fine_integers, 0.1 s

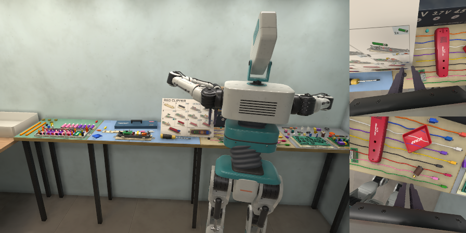R 320 -130 99, 0 0 -100, 28 -96 0, 12. L 377 222 106, 5 2 -100, 26 -97 -1, 25. Base. Camera -1134 178 712, 91 20 -35, 22 -98 2
32003,-12979,9898,31081,4434,14,1250,37693,22184,10613,-31019,-4043,-760,2495,0,0,0

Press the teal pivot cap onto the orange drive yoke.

31993,-12992,9887,31096,4434,1,1250,41751,17191,10729,-31147,-3672,-1252,2494,0,-1,2
